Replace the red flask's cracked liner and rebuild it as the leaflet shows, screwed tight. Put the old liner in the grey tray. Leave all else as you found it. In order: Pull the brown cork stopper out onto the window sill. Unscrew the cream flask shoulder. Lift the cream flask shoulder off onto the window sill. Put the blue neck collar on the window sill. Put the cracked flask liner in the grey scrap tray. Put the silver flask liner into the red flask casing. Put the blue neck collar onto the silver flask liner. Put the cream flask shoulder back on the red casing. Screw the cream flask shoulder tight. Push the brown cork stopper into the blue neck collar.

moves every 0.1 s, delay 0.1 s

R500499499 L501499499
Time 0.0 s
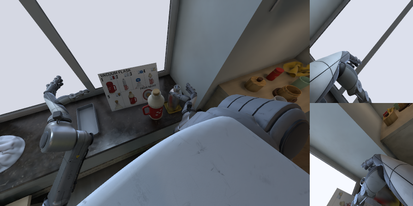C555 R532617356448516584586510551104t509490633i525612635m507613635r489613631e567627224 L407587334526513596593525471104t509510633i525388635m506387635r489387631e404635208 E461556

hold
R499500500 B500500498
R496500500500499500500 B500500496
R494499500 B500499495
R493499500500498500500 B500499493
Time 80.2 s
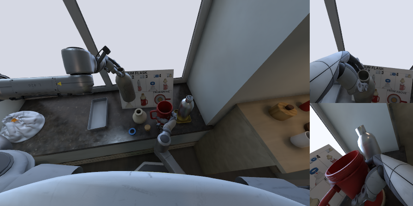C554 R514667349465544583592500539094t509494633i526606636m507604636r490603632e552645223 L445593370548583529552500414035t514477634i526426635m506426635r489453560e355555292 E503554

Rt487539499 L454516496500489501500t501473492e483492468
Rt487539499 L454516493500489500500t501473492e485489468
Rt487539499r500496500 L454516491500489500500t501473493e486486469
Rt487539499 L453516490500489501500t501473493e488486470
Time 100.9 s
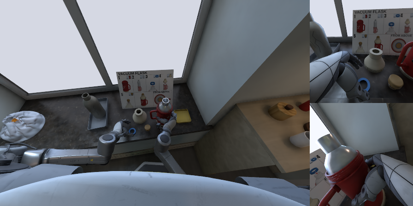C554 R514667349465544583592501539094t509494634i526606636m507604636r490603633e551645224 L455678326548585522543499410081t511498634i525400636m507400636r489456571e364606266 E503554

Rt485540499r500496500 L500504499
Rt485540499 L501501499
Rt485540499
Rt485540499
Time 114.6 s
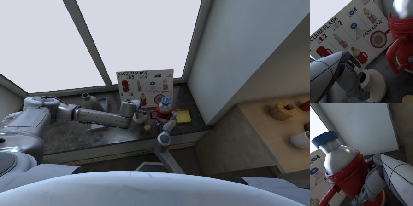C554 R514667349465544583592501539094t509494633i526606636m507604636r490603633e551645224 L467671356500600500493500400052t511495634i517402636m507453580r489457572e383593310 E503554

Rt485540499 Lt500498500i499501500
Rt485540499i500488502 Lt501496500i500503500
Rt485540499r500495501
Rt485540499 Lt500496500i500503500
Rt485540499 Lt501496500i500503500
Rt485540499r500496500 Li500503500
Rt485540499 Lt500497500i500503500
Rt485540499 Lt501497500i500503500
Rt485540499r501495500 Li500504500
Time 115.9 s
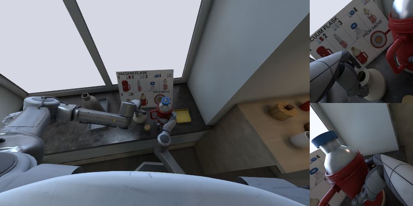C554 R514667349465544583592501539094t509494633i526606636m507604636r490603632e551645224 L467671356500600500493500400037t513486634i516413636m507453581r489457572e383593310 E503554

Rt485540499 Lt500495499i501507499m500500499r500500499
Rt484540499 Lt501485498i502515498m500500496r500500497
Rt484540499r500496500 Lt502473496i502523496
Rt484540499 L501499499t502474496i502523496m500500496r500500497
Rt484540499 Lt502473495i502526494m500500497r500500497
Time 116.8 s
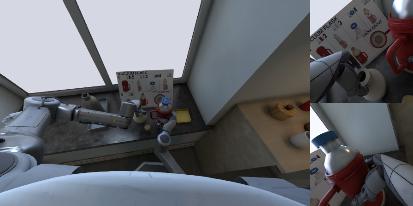C554 R514667349465544583592501539094t509494633i526606636m507604636r490603633e551645224 L467671356500600500493500400034t513485634i516416635m507453573r489457565e383593310 E503554

Rt484540499r501496500 L501484499t502473495m500500497r500499497e498489505
Rt484540499 L500472500t502473495m500500497
Rt484540499 L501464500t502473495m500499497r500499498
Rt484540499m500483499r500495501 L501460499500501501500t502473495
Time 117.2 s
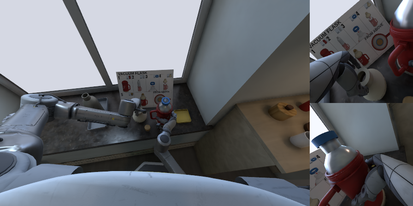C554 R514668349465544583592501539094t509494633i526606636m507604636r490603632e551645224 L467665356501600500493500400034t513485634i516416635m507453570r489456562e382590311 E503554

Rt484540499 L501459499t502473495r500499499e495475510
Rt484540499 L501459499t502473495r500498499e496474510
Rt484540499r500496500 L501458499t502473495e496476508
Rt484540499 L501458499t502473495e496476507
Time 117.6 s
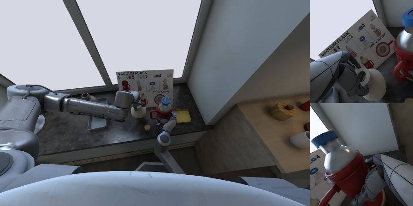C554 R514667349465544583592501539094t509494633i526606636m508604636r490603633e551645223 L467648356500600500492500400035t513485634i516416635m507452568r489454561e379580314 E503554

Rt485540499 L501459499t502473495e498475507
Rt485540499r500495501 L501459499t502473495e498474507
Rt485540499 L503458499500499500500t502473495e500474508
Rt485540499 L507457499500496500500t502473495e507475512
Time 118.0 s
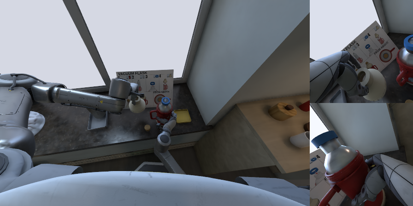C554 R514668349465544583592501539094t509494633i526606636m508604636r490603632e551645223 L467630356500600500492500400035t513485634i516416635m507452568r489453560e377569317 E503554

Rt485540499r500496500 L514457498500493501500t502473495e518478519
Rt485540499 L522461496499489501500t502473495e528482525
Rt485540499 L529469496499485500500t502473495
Rt485540499r500495500 L534477495500483500500t502473495e551491531
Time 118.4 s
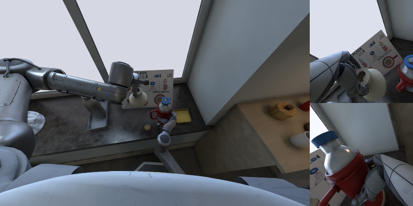C554 R514667349465544583592501539094t509494633i526606636m508604636r490603632e551645224 L474610355500600500505500400035t513485634i516416635m507452568r489453560e389559327 E503554

Rt485540499 L536483495500482501500t502473495e554483530
Rt485540499 L536485494500481501500t502473495e557472527
Rt485540499 L537486494500481501500t502473495e559466523
Rt485540499r501494501 L536487495500481501500t502473495e557464517
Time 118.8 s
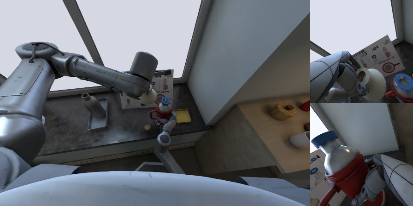C554 R514668349465544583592501539094t509494633i526606636m508604636r490602632e551645223 L487604354501600500529500404035t513485634i516416635m507452568r489453560e406552336 E503554

Rt485540499 L535486495500481500500t502473495e554464511
Rt485540499 L535487495500481500500t502473495e554463506
Rt485540499r500496500 L534490494500482501500t502473495e555464501
Rt485540499 L531499495500484500500t502473495e547471498
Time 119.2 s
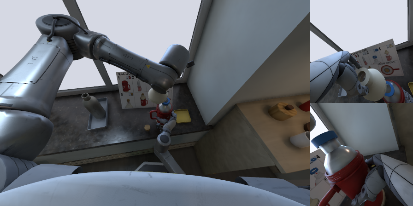C554 R513668349465544583592501539094t509494633i526605636m508604636r490602632e551645223 L504599352500600500559500419035t513485634i516416635m507452568r489453560e436532342 E503554

Rt485540499 L523516496500488500500t502473495e537482497
Rt485540499r500495501 L513529498500493500500t502473495e530489496
Rt485540499i499488502 L505534499t502473495e519500498
Rt485540499 L500531499t502473495
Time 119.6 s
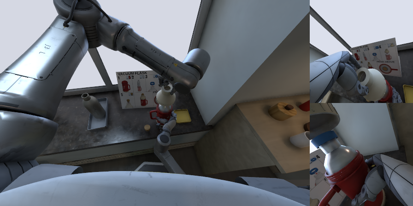C554 R513667349465544583592501539094t509494633i526605636m508604636r490602632e550645223 L512606351499600500571501429035t513485634i516416635m507452568r489453560e448527341 E503554

Rt485540499 L499525499500500499500t502473495
Rt485540499r500496500 L499518499t502473495
Rt485540499 L499510498t502473495
Rt485540499 L500504498t502473495
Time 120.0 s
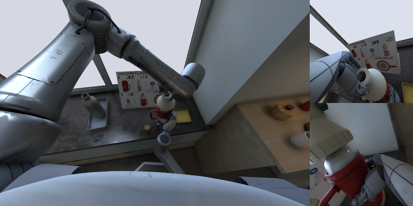C554 R513667349465544583592501539094t509494633i526605636m508604636r490602633e551645223 L513617351500600500571500430035t513485634i516416635m507452568r489453560e451533341 E503554

Rt485540499r500495501 Lt502473495
Rt485540499 Lt502473495
Rt485540499 Lt501473495
Rt485540499r501496500 Lt501473495
Rt485540499 Lt501473495
Rt485540499 Lt501473495
Rt485540499 L498499499t501473495
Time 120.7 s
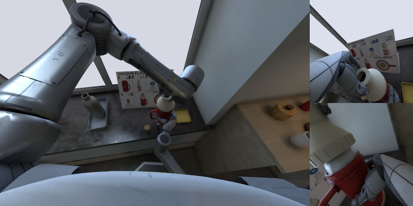C554 R513667349465544583592501539094t509494633i526605636m508604636r490603632e551645223 L513619350500600500571500430035t513485634i516416635m507452568r489453560e451534341 E503554

Rt485540499r500495501 Lt501473495
Rt485540499 Lt501473495
Rt486540499 Lt501473495
Rt486540499r500496500 Lt501473495
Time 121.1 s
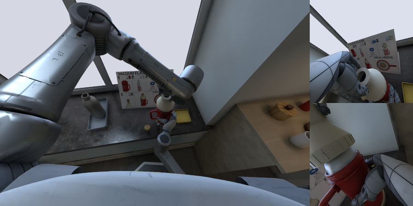C554 R513667349465544583592501539094t509494633i526605636m508604636r490603633e551645223 L512619350500600500571500430035t513485634i516416635m507452568r489453560e451534341 E503554

Rt486540499 Lt501473495
Rt486540499 L499502499t501473495
Rt486540499r500495501 L498505499t501473495
Rt486540499 L498507499t501473495
Rt486540499 L499507499t501473495
Rt486540499r500496500 L500506499t501473495
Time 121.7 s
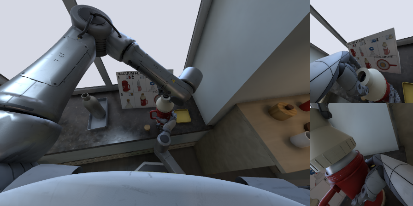C554 R513667349465544583592501539094t509494633i526605636m508604636r490603633e551645223 L512621350500600500571500430035t513485634i516416635m507452568r489453560e451535341 E503554

Rt486540499 L500505499t501473495
Rt486540499 L500506499t501473495
Rt486540499r501495500 L500507499t501473495
Rt486540499 L500507499t501473495
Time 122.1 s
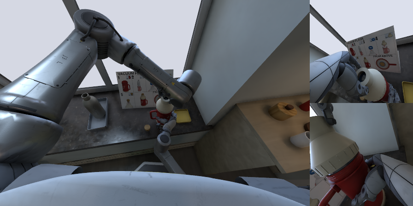C554 R513667349465544583592501539094t509494633i526605636m508604636r490603632e551645223 L512624350500600500571500429035t513485634i516416635m507452568r489453560e451537342 E503554

Rt486540499 L500506499t501473495
Rt486540499r500495501 L500503499t501473495
Rt486540499 Lt501473495
Rt486540499 Lt501473495
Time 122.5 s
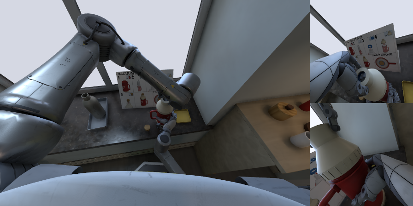C554 R513667349465544583592501539094t509494633i526606636m508604636r490603632e551645223 L512627350500600500571500430035t513485634i516416635m507452568r489453560e451540342 E503554

Rt486540499 Lt501473495
Rt486540499m499483499r500496500 Lt501472494i503527494
Rt486540499 L500500499500505500500t501471494i503528494
Rt486540499 L500500499500511500500t501470494
Rt486540499r500495501 L500499499500520500500t501471494e492492500
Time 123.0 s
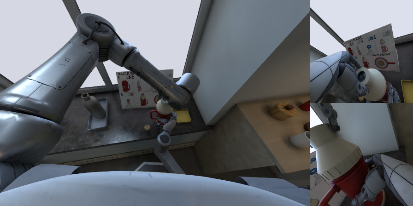C554 R513667349465544583592501539094t509494634i526606636m507604636r490603632e551645223 L512627350500600500567500426035t513484634i516416635m507452568r489453560e451539342 E503554

Rt486540499 L500500500500529500500t501471494
Rt486540499 L500500500500539500500t501471494
Rt486540499 L500500499500546499500t501471494e465487501
Rt486540499r501496500 L500500499500549499500t501471494
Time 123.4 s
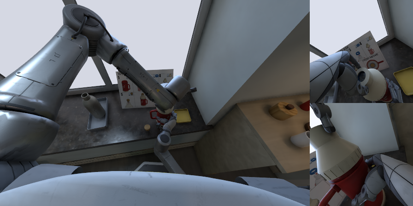C554 R514667349465544583592501538094t509494634i526606636m507604636r490603633e551645223 L512627351499600500515500401035t513484634i516416635m507452568r489453560e440534342 E503554

Rt486540499 L500500499500550499500t501471494e458491497
Rt486540499 L500500499500551499500t501470494
Rt486539499r500495501 L500500499500551499500t501471494e458492494
Rt486539499 L500500499500550499500t501470494
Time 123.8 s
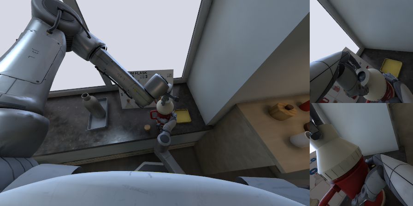C554 R514667349465544583592501539094t509494634i526606636m507604636r490603632e551645223 L513627350498600500450500413035t513485634i516416635m507452568r489453560e428530341 E503554

Rt486539499 L501500499499550499500t501470494e479488494
Rt486540499r500496500 L501500499499550499500t501470494
Rt486540499 L501500499499550499500t501470493
Rt486539499 L501500499498550499500t501470493
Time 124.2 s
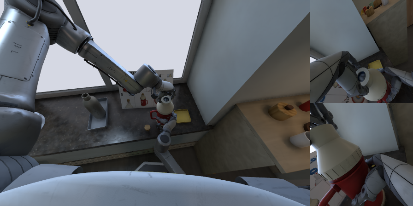C554 R514668349465544583592501539094t509494634i526606636m507604636r490603633e551645223 L513627350499600501404499472035t513485634i516416635m507452568r489453560e420524338 E503554

Rt486539499r501495501 L501500499498550499500t501470493e536485501
Rt486539499 L501500499499550500500t500470494
Rt486540499 L500500499499550501500t500470494
Rt486540499r500496500 L501500498499550500500t500470494e534519506
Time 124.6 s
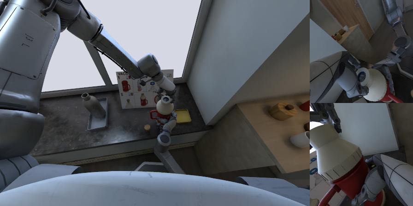C554 R514667349465544583592501538094t509494634i526606636m507604636r490603633e551645223 L513627350500600501411500546035t513485634i516416635m507452568r489453560e433517338 E503554

Rt486540499 L501500498499550500500t500470494e524534508
Rt486540499 L499500499499550501500t500470494e531531505
Rt485540499r500495501 L499500499500550502500t500470494e537527502
Rt486540499 L501500498500550502500t500470494
